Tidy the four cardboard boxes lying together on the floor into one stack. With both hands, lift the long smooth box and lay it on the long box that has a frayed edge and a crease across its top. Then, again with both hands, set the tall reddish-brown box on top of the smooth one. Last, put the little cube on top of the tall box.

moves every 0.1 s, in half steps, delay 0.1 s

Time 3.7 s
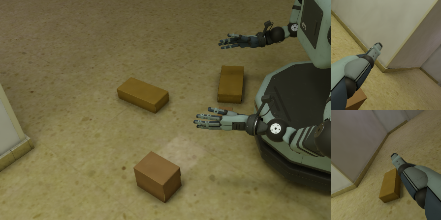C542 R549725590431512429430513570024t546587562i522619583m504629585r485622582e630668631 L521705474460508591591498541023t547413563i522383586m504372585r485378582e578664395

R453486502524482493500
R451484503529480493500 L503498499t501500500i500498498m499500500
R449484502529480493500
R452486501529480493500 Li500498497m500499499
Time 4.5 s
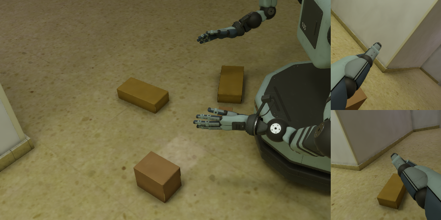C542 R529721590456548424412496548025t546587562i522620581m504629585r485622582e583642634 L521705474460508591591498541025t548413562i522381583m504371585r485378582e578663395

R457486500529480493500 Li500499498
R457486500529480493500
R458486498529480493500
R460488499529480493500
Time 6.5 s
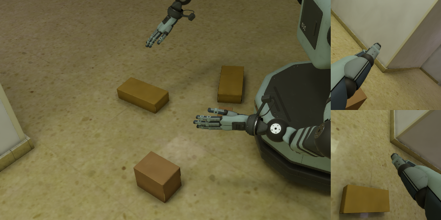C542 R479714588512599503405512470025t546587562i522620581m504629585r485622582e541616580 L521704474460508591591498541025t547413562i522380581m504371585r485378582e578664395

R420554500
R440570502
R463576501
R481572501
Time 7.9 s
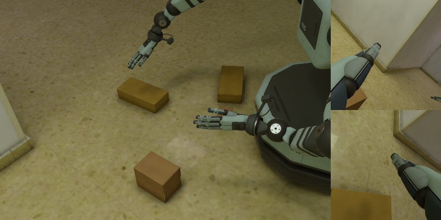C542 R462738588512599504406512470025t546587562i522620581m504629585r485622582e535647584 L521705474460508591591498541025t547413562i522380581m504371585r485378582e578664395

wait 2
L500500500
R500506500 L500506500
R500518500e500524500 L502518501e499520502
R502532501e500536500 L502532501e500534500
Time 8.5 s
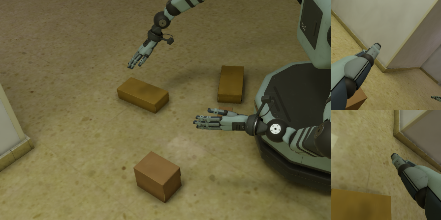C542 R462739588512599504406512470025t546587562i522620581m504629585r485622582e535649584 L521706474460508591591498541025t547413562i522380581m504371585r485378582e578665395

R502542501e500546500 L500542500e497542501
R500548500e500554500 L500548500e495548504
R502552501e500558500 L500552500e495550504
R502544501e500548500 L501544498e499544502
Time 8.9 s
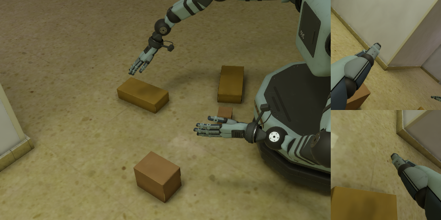C542 R462749588512599504406512470025t546587562i522620581m504629585r485622582e535660584 L521716474460508591591498541025t547413562i522380581m504371585r485378582e577676396

R501538498e500544500 L503540499e500542500
R500538500e500542500 L502540501e500542500
R500540500e500546500 L500542500e500544500
R502540501e500546500 L500540500e500542500
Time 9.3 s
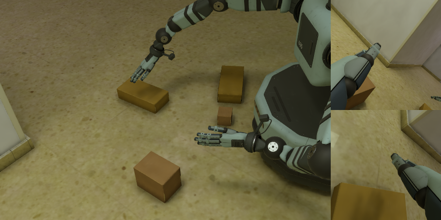C542 R462759588512599504406512470025t546587562i522620581m504629585r485622582e535669584 L521726474460508591591498541025t547413562i522380581m504371585r485378582e577685396

R501538498e500542500 L500538500e500540500
R501538498e500544500 L500538500e500540500
R502538501e500544500 L500538500e500540500
R502538501e500542500 L502536501e500540500
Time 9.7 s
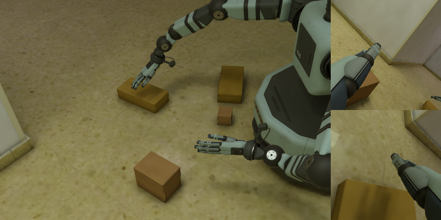C542 R462768588512599504406512470025t546587562i522620581m504629585r485622582e535678584 L521735474460508591591498541025t547413562i522380581m504371585r485378582e578694396

R500536500e500542500 L502536501e500540500
R500530500e500536500 L500532500e501536498
R500520500e500524500 L500520500e502526496
L501508498
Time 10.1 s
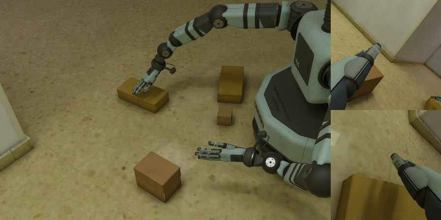C542 R462775588512599504406512470025t546587562i522620581m504629585r485622582e535685583 L521743474460508591591498541025t547413562i522380581m504371585r485378582e578702395

hold
hold
hold
hold
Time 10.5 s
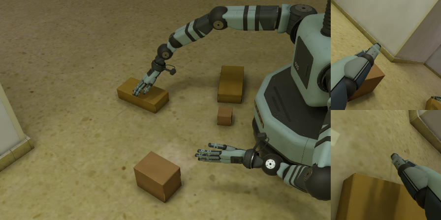C542 R462776588512599504406512470025t546587562i522620581m504629585r485622582e535685584 L521743474460508591591498541025t547413562i522380581m504371585r485378582e578702395

hold
R501504498
R501510498
R502510501
R502510501
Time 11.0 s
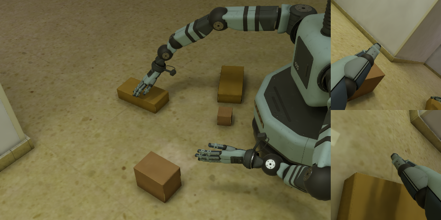C542 R462777588512599504406512470025t546587562i522620581m504629585r485622582e535687584 L521743474460508591591498541025t547413562i522380581m504371585r485378582e578702395

R501510498
R501510498
R500510500501500503500
R502512501
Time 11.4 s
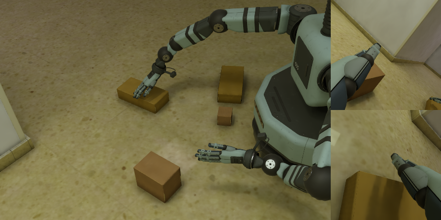C542 R462780588512599504406512470025t546587562i522620581m504629585r485622582e535689584 L521743474460508591591498541025t547413562i522380581m504371585r485378582e578702395

R502510501
R500508500
R500510500
R503512499
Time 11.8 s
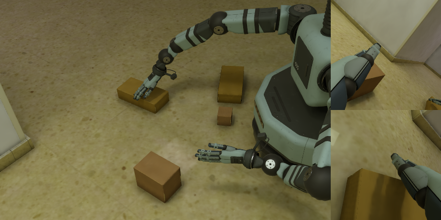C542 R462782588511599504405511470025t546587562i522620581m504629585r485622582e536692584 L521743474460508591591498541025t547413562i522380581m504371585r485378582e578702395

R501510498
R500508500
R502510501
R500510500
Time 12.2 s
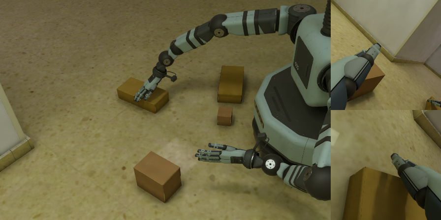C542 R462785588511599504405512470025t546587562i522620581m504629585r485622582e536695584 L521743474460508591591498541025t547413562i522380581m504371585r485378582e578702395

R500510500
R502510501r500498502
hold
R500498500500500500500
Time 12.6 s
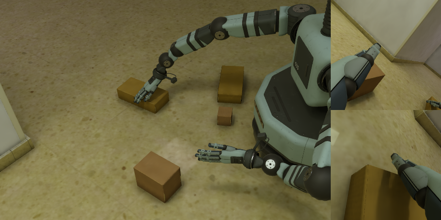C542 R461787588510599504405511469025t546587562i522620581m504629585r486622582e537697584 L521743474460508591591498541025t547413562i522380581m504371585r485378582e578702395

R503500499r499500499
R504502500r498501498
Rr498501497
Rr498501497
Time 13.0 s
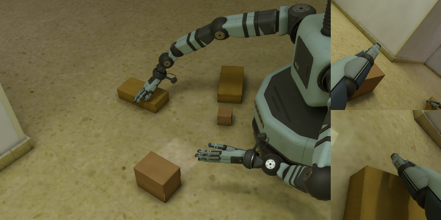C542 R461787588510599504405510469025t546587562i522620581m504629585r485621583e537697584 L521743474460508591591498541025t547413562i522380581m504371585r485378582e578702395

Rr499501497
R504500500r499501497
R506500501499500497500r499500497
R509500505
R514498512
R520496518r499500499
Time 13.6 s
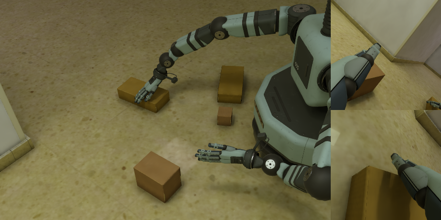C542 R463787589511599504406512469025t546587562i522620581m504629585r485621580e537695585 L521743474460508591591498541025t547413562i522380581m504371585r485378582e578702395

R531498526r500500501
R545500535r501499503
R551500541r501499502
R554500543
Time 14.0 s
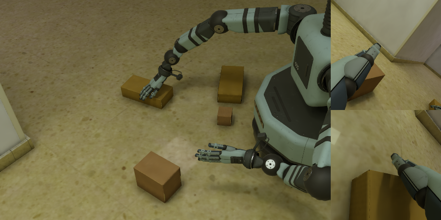C542 R471787596511599504406511469025t546587562i522620581m504629585r485622581e537688588 L521743474460508591591498541025t547413562i522380581m504371585r485378582e578702395

R556500544r500499502
R553500545
R555500546r500499502
R556500544r500499501
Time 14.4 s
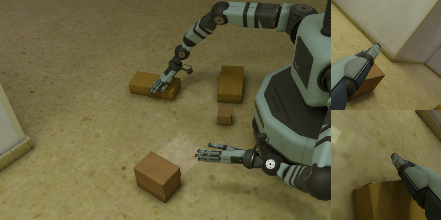C542 R482787605511599504406511469025t546587562i522620581m504629585r486622582e539683594 L521743474460508591591498541025t547413562i522380581m504371585r485378582e578702395

R553500545
R553500545r499500500
R547500539
R538500530r500501500
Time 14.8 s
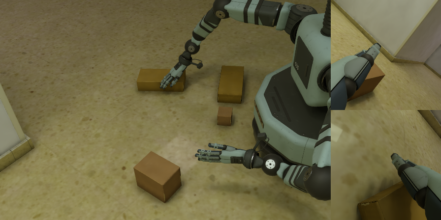C542 R494787615511599504405511469025t546587562i522620581m504629585r485621582e542681600 L521743474460508591591498541025t547413562i522380581m504371585r485378582e578702395

R525500520
hold
Rr500499501
Rr500497502
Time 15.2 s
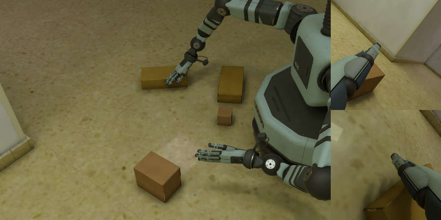C542 R498787619511599503406511469025t546587562i522620581m504629585r486622582e543680602 L521743474460508591591498541025t547413562i522380581m504371585r485378582e578702395

R500498500r500498502
R498490499r499501499
R497478496
R497464496
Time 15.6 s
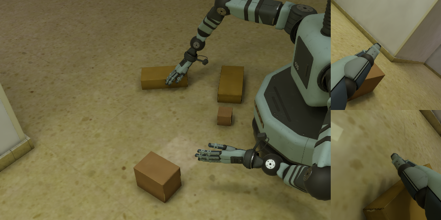C542 R498785618511599503406511469025t546587562i522620581m504629585r485622582e543678602 L521743474460508591591498541025t547413562i522380581m504371585r485378582e578702395

R498450499
R500452500499508502500
R500460500495516504500
R500466504493524505500
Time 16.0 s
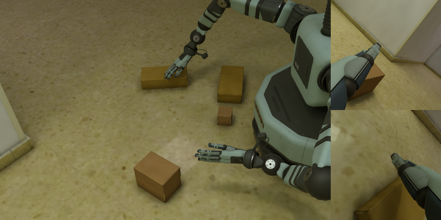C542 R498776618509600502404509475025t546587562i522620581m504629585r485622582e544669601 L521743474460508591591498541025t547413562i522380581m504371585r485378582e578702395

R499464506492530507500
R499464506493532510500
R498464508492532511500
R496466512490532510500
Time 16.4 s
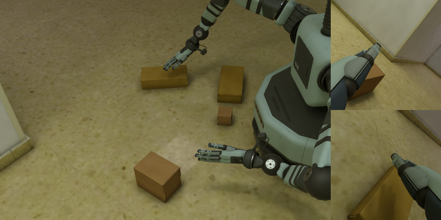C542 R497768619502600494400502498025t546587562i522620581m504629585r485622582e547662602 L521743474460508591591498541025t547413562i522380581m504371585r485378582e578702395

R496470512491532509500
R496472512491532509500
R494472515493532510500
R494474515493532510500
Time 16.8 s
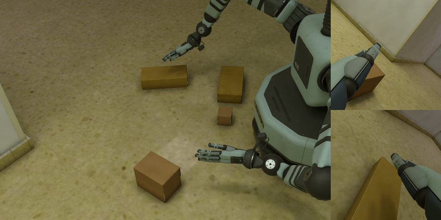C542 R495761623492599487404495526025t546587562i522620581m504629585r485622582e551656604 L521743474460508591591498541025t547413562i522380581m504371585r485378582e578702395

R494474515491532509500
R493476517491532509500
R493478517493532510500
R492480519493532510500
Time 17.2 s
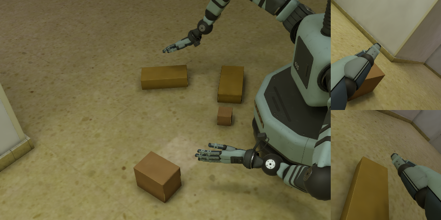C542 R494757626483597484412492546025t546587562i522620581m504629585r485622582e553652605 L521743474460508591591498541025t547413562i522380581m504371585r485378582e578702395

R492480519490532510500
R491488520490532510500
R490496522493532510500
R492508519493532510500
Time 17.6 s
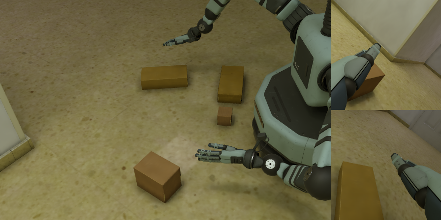C542 R491755630472594483427490567025t546587562i522620581m504629585r485622582e555652606 L521743474460508591591498541025t547413562i522380581m504371585r485378582e578702395

R494516515493532510500
R496524512493532510500
R498526508491532509500
R499528506491532509500
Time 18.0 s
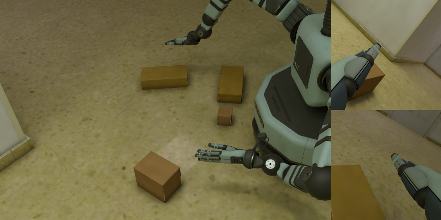C542 R490760633461591485446491584025t546587562i522620581m504629585r485622582e553657607 L521743474460508591591498541025t547413562i522380581m504371585r485378582e578702395

R498528504493532510500
R501530503493532510500
R501530503493532510500
R500532500493532510500
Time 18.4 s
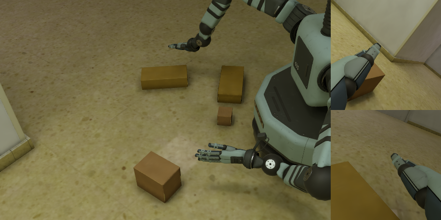C542 R489766634452587491469493595025t546587562i522620581m504629585r485622582e550664607 L521743474460508591591498541025t547413562i522380581m504371585r485378582e578702395

R501534498491532509500
R500532500491530509500
R502530501493528510500
R501526498494522506500
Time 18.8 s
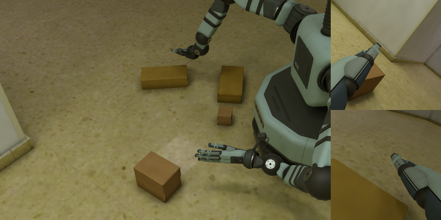C542 R489774634444583498495499600025t546587562i522620581m504629585r485622582e547673606 L521743474460508591591498541025t547413562i522380581m504371585r485378582e578702395

R501522498495516504500
R500512500498510504500
R500504500
hold
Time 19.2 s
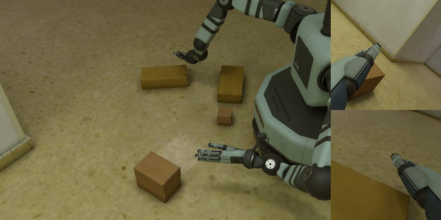C542 R489777634443582500501500600025t546587562i522620581m504629585r485622582e546677605 L521743474460508591591498541025t547413562i522380581m504371585r485378582e578702395

hold
Rt501500500
Rt515489504i499498502m500499501
Rt525464517i498495505m499496502r501500500
Rt516434530i496492507m499488505r503495503
Rt483414530i497492506m499484504r504490505
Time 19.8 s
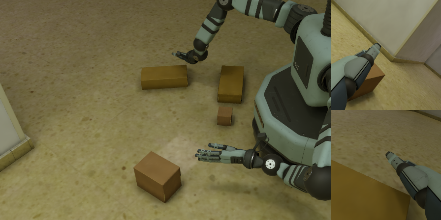C542 R489777634443582500501500600041t565568572i521617585m504626587r485622582e545676605 L521743474460508591591498541025t547413562i522380581m504371585r485378582e578702395

Rt447415515m500490502r503493504
Rt450442500m500495500r502497501
Rt468470491m500498500r501497501
Rt486487491
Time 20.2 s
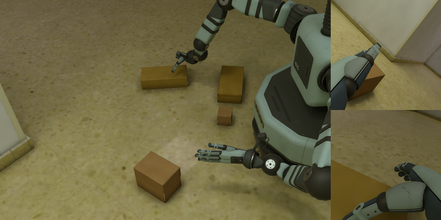C542 R489777634443582500501500600081t522477596i518610589m503612591r489614587e545676605 L521743474460508591591498541025t547413562i522380581m504371585r485378582e578702395

hold
R500500500t495498497
R500504500t498500499
R500508500
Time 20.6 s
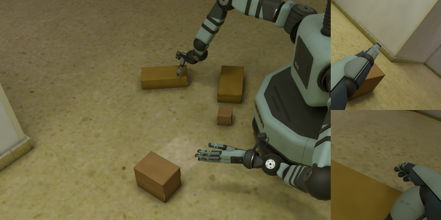C542 R489777634443582500501500600081t513469589i518610589m503611591r489611588e545677605 L521743474460508591591498541025t547413562i522380581m504371585r485378582e578702395

R500508500
R500508500
R500510500500502500500
R500510500
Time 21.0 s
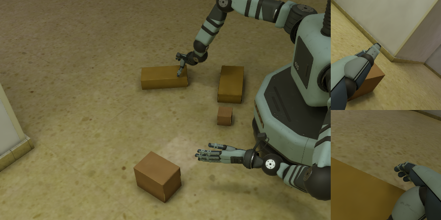C542 R489779634443582500501501600081t512469589i518610589m503611591r489611588e545679604 L521743474460508591591498541025t547413562i522380581m504371585r485378582e578702395

R500510500
R502510501
R502510501
R500508500
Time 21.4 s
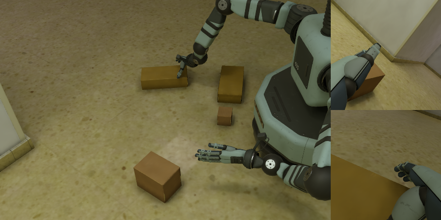C542 R489782634443582500501501600081t512469589i518610589m503611591r489611588e544681604 L521743474460508591591498541025t547413562i522380581m504371585r485378582e578702395

R500510500
R500510500
R500510500
R500508500
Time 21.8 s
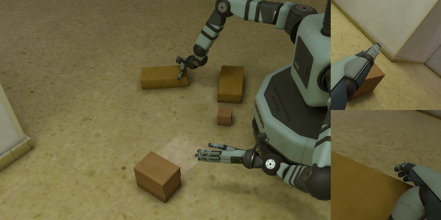C542 R489785634443582500502501600081t512469589i518610589m503611591r489611588e544684603 L521743474460508591591498541025t547413562i522380581m504371585r485378582e578702395

R500510500
R498510499
R500498500
Rt499500500
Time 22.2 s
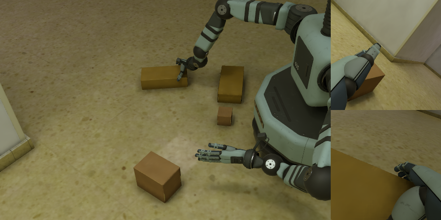C542 R489786634443582500501501600081t513469589i518610589m503611591r489611588e544685603 L521743474460508591591498541025t547413562i522380581m504371585r485378582e578702395

hold
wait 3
Rt499501501i499499501m500499501
Rt500504504i499496504m500495504r500496503
Rt500507506i500492506m500492506r500493506
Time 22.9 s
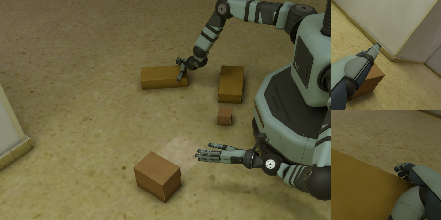C542 R489786634443582500501501600081t513469589i518610590m503610591r489610588e544685603 L521743474460508591591498541025t547413562i522380581m504371585r485378582e578702395

Rt500510509i500490508m500490508r500490508
R500500500t499510508i500489508m500489508r500489508
Rt499505504i500489507m500489507r500502499
Rt499496496i500491506m500488506
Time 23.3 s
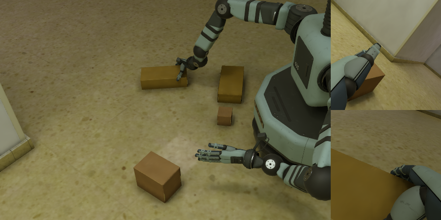C542 R489785634443582500501500600081t514474595i518600598m503599601r490604594e544684603 L521743474460508591591498541025t547413562i522380581m504371585r485378582e578702395

R499500497t498499497i500497501m500499499r500498501
Rt498504501i500496501r500497501
R499502497t499510506i499497501
Ri499497501m500499500r500499501
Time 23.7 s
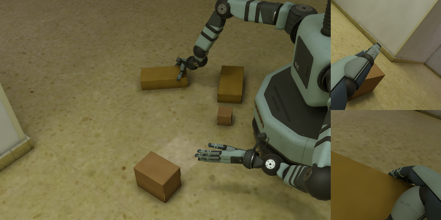C542 R489785634443582501502500600081t514472592i518597600m503597601r490603594e544684603 L521743474460508591591498541025t547413562i522380581m504371585r485378582e578702395

Rt499507504i499497501m500499501r500501500
Rt498505502r500499500
R500500500502500501500t498503501r500498501
Ri500495503m500497501
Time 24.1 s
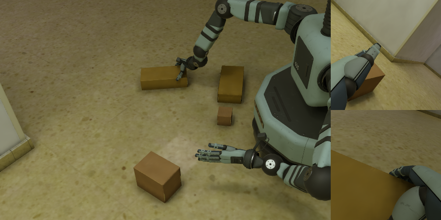C542 R489785634443582500501501600081t515478596i518599599m503599601r490604593e544684603 L521743474460508591591498541025t547413562i522380581m504371585r485378582e578702395

Ri500493503m500495501
R504500500500496500500t498501501i500492503r500497502
R509500500500490500500
R515500497500482500500t497503502r500497502
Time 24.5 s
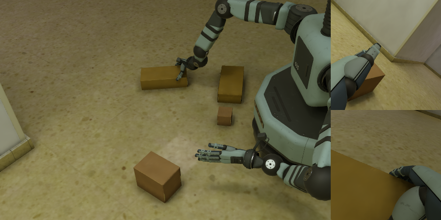C542 R489785634443582499499501600081t515477596i518598599m503598601r490603594e544683604 L521743474460508591591498541025t547413562i522380581m504371585r485378582e578702395

R518500496502474501500
R519500494502470501500
R519500494500470500500t495503501m501496501r500497502
R519500494500470500500
